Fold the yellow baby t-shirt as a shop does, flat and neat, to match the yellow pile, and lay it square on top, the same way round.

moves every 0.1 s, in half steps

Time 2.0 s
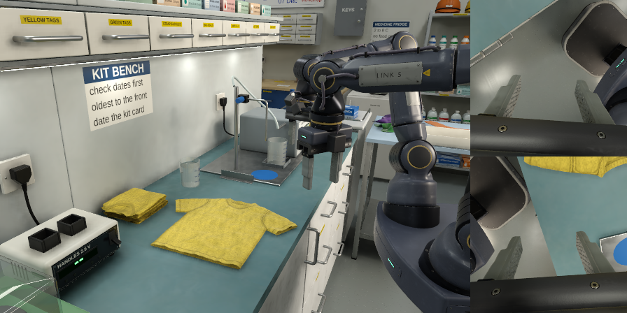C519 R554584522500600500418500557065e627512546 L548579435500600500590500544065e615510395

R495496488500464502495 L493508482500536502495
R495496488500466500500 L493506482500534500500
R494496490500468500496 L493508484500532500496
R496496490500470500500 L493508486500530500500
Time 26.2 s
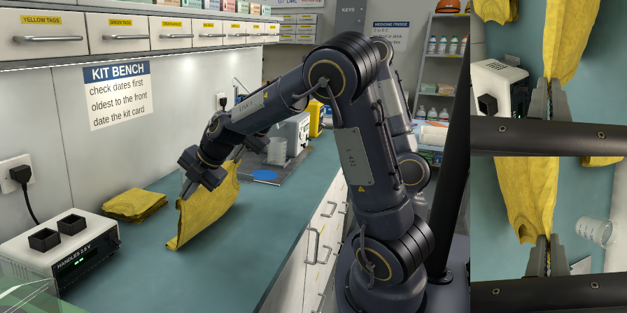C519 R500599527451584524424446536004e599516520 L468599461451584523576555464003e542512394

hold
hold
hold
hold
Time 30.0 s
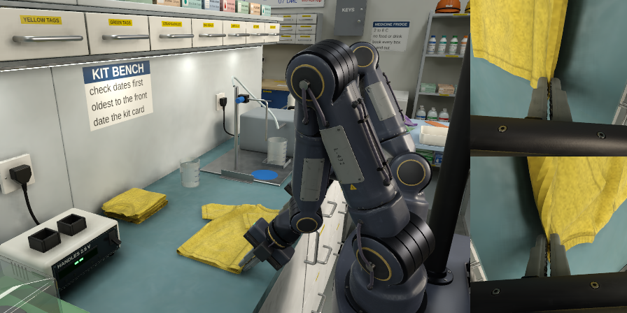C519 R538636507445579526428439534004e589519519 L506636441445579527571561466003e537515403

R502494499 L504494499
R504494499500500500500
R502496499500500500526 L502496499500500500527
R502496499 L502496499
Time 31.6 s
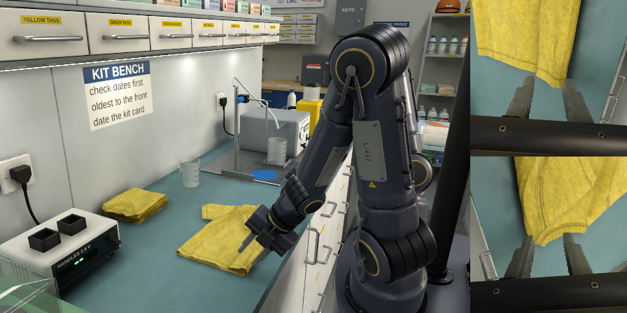C519 R541626506453586523423448537035e606512514 L509628439452585523576553463034e551509394

R493464505494500485500 L498468501495498487500
R486464508494500485500 L493468505495498487500
R480464510492500486500 L488468507493500488500
R473466514492500484500 L480466510492502486500
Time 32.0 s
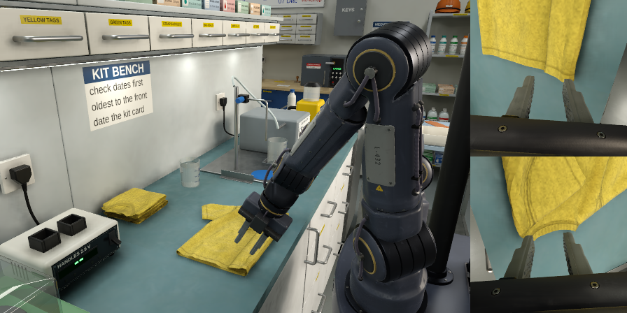C519 R537619508462591518418458539035e613511514 L507621440459589519581545462034e556509386

R466468517491500482500 L475464514492500484500
R461478517491500482500 L470470518492500484500
R459488515492500484500 L468478518492502484500
R459496515492498486500 L468488518494502483500
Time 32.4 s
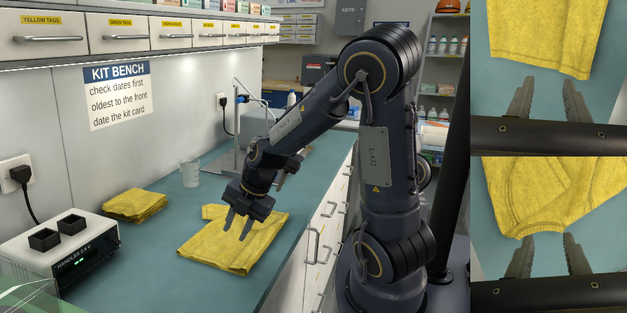C519 R528615512474596512414472541035e607513517 L500615444471595514585533459034e553509386

R458500514496498489500 L468496516494500485500
R454500513496500489500 L464500518493500488500
R451498512496502489500 L464500518493500488500
R447498513494500489500 L461500517495500487500
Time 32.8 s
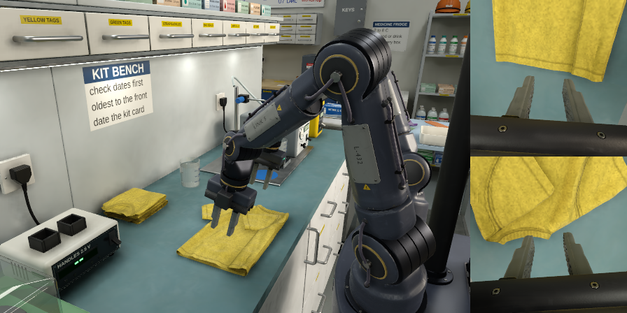C519 R518615515483598509411481542035e596517520 L492615448481598509588521458034e546511394

R447500513495500491500 L460502517496500489500
R447500513496500491500 L460502517494500489500
R445498512496500491500 L458502520494500489500
R446498510495500491500 L460504517496500491500
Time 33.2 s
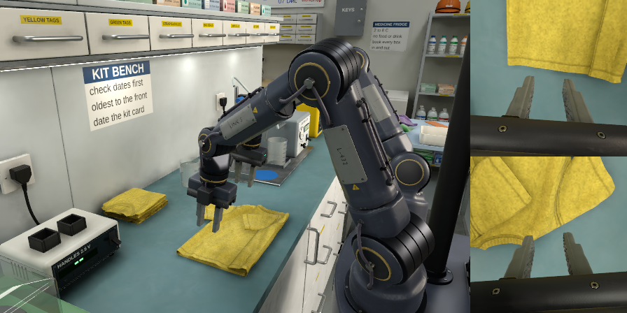C519 R506615517490599505410489543035e585523522 L483616452489599505589512457034e537514402

R446498510495500491500 L460506517496500491500
R448500509497500493500 L461506517495500491500
R450500508497500493500 L463506516495500491500
R454498509497500493500 L465504515497500493500
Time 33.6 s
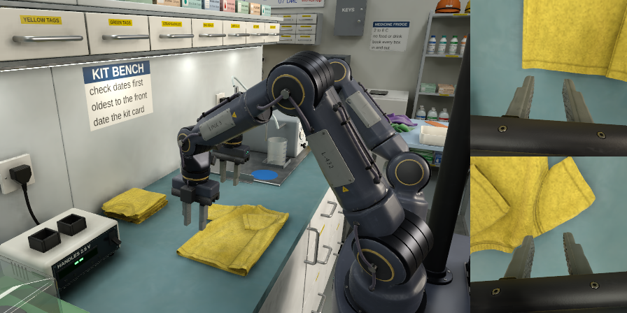C519 R495615520497600502410496543035e573531523 L474618456496600502590505457034e529520409

R456498508498500494500 L467506515497500493500
R461498504498500494500 L471506513498500494500
R469498503 L478504510498500494500
L489500504
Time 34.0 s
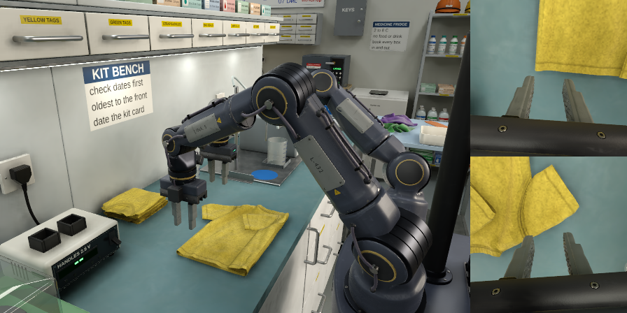C519 R487615521500600500410500543035e564538521 L468619458501600500590499457034e523525413

R498498501500500500500
hold
hold
R491514499 L500510500
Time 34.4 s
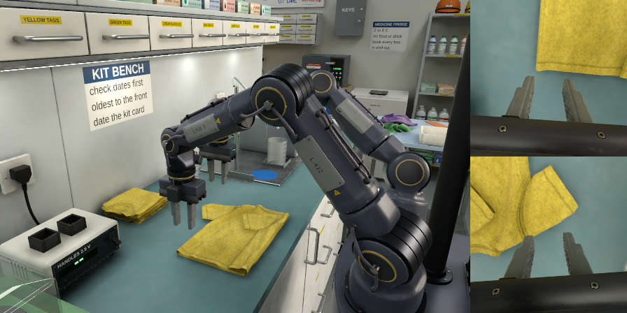C519 R487615521500600500410500543035e564539521 L468619458501600500590500457034e523525413

R482528498 L499522503
R473540497 L497532503
R471544498 L497534503
R470548499 L497538503
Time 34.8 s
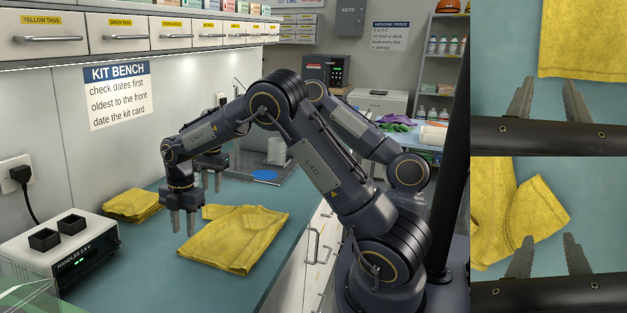C519 R481624520501600500410501543035e558545520 L467626459501600500590500457034e521528415

R470546499 L497536503
R473540497 L497532503
R480534497 L499526503
R489532498 L499526503
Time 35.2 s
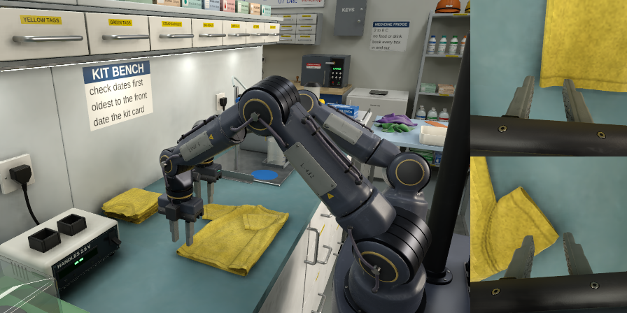C519 R475633520501600500410500543035e552553518 L466633460501600500590500457034e518531418

R498530501 L502528499
R503528501 L502528499
R502522499 L502524499
R502518499 L502518499
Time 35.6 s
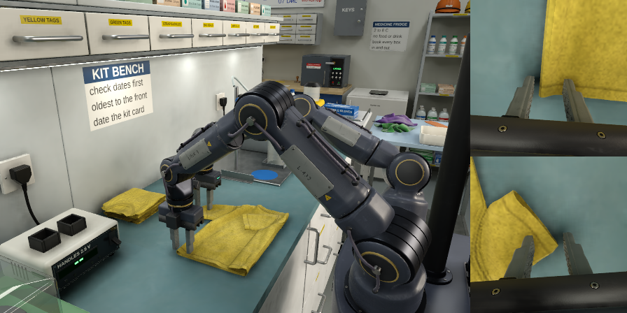C519 R475638520500600500410500543035e550556519 L466639460501600500590500457034e516534419

R502512499 L502512499
R502508499 L502508499
R502506499 L502506499
hold
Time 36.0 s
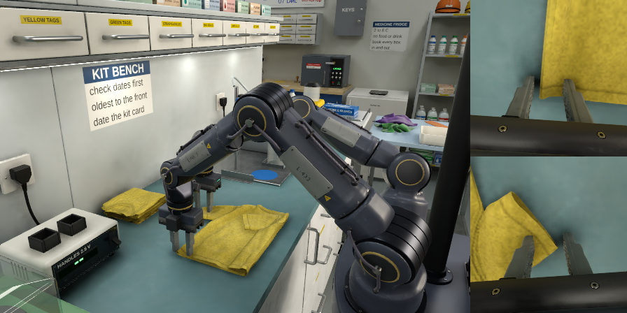C519 R475640520500600500410500543035e550557519 L466640460500600500590500457034e515534420

hold
R504504499500500500496 L504504499498500501496
R506502498500500500492 L506504498498500501493
R507502497 L507504497
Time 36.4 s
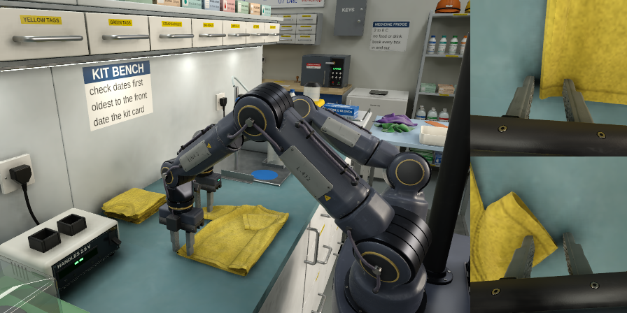C519 R475640520500600500410500543035e550557519 L466640460500600499590499457034e515535420

R507502497500500500489 L507504495
R507502497 L507504495
R506502498500500500496 L505504496501500502491
R506502498 L507504495
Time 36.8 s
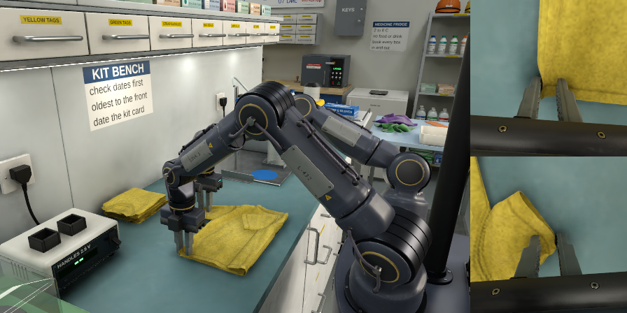C519 R476640520501600500410500543020e550556519 L467640460500600500590500457018e516534420

R506502498500500500496 L505504496500500500497
R507502497 L507504495
R507502497500500500497 L507504495500500500497
R507502497
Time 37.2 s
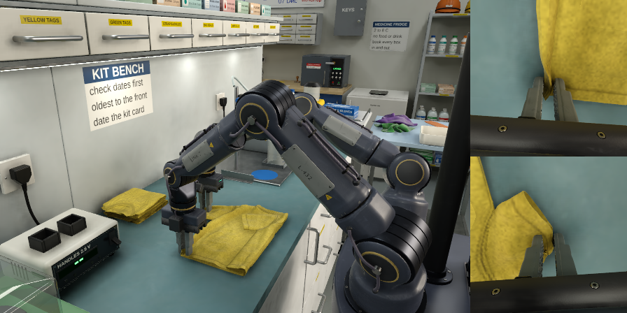C519 R477640519500600500410500543013e551555519 L468640459500600500590500457012e516533419

R506504498500500500496 L505504496500500500497
R507502497 L507504495
R507502497500500500497 L507504495500500500497
R507502497 L509504495
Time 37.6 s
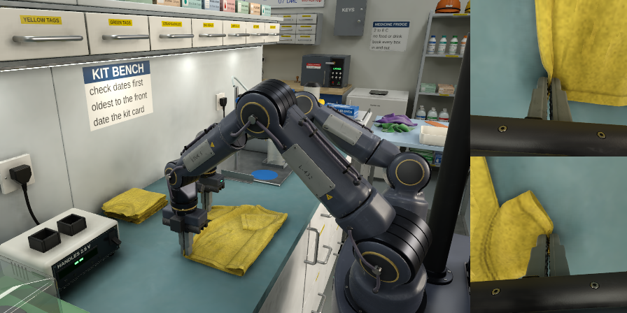C519 R478640519500600500410500543003e551554519 L469640459500600500590500457003e516533419

R507504497500500500504 L507504495500500500503
hold
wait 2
R504502499500500500495
hold
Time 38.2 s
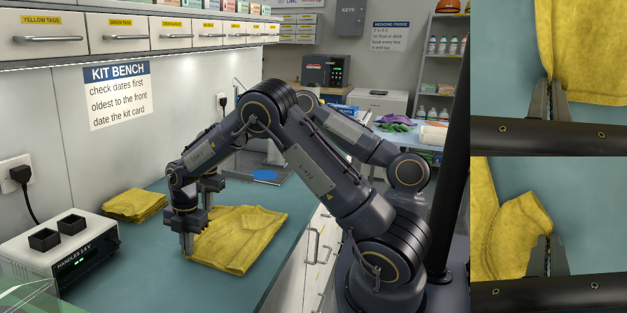C519 R478640519500600500410500543003e552554519 L469640458500600500590500457003e517532418

hold
hold
hold
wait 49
R504496499501500502500 L504500499501500502500
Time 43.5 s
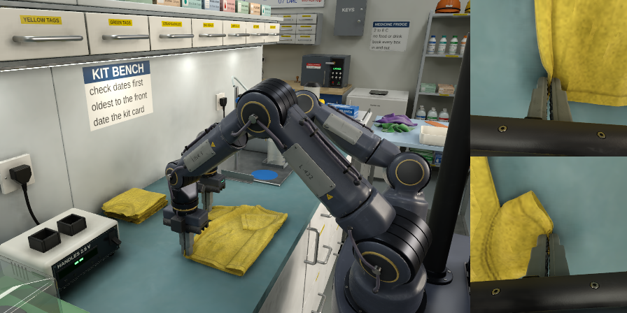C519 R478640518500600500410500543002e552554519 L469640458500600500590500457003e517532418

R506488498 L504498499
R506482498501500504500 L504494499501500504500
R506476498501500504500 L503490497502500506500
R507474497502500506500 L504488499502500506500
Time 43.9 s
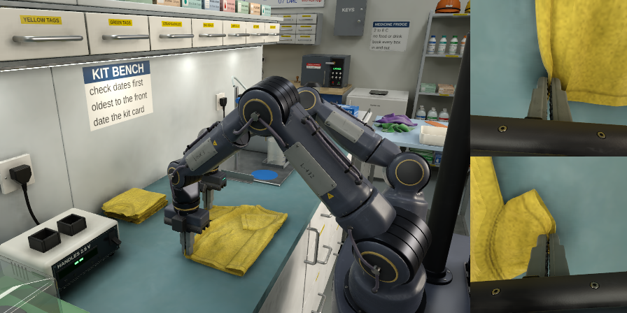C519 R479637518498600501410498543002e554550520 L470639458498600501590503457003e518531418

R511474494502500506500 L504488499502500506495
R511474494502500506500 L504488499502500506500
R512474493502500506500 L504488499504500505500
R515474494504500505500 L504488499504500505500
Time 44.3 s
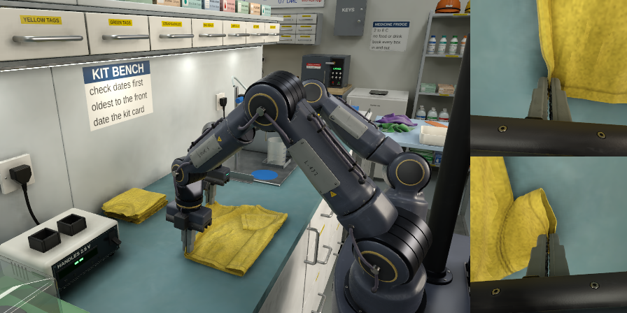C519 R481632517494600503410493543002e558545520 L470637458494600503590507457002e520528416

R515472494504500505500 L506488498502500506500e513490501
R518472491502500506500 L506490498503500507500
R520474490503500507500 L506490498504500509500
R523472487504500509500 L507490495504500509500
